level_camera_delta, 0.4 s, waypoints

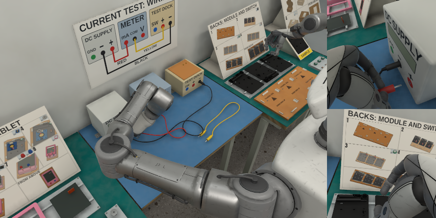R 488 749 1114, -36 93 -13, -33 0 94, 11, tips 17 32 122, 18 70 123, 7 47 80, -11 44 71. L -149 912 769, -15 92 36, 75 -14 65, 0, tips 18 -40 122, 19 -61 124, 7 -49 67, -11 -47 60. Base. Camera 951, -2 71 70, 100 3 0

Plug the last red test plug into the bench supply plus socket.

R500500500500500500501t500500500i500499500m500500499r500500500 L493500510497495498500t499485494i502514492 B500500500
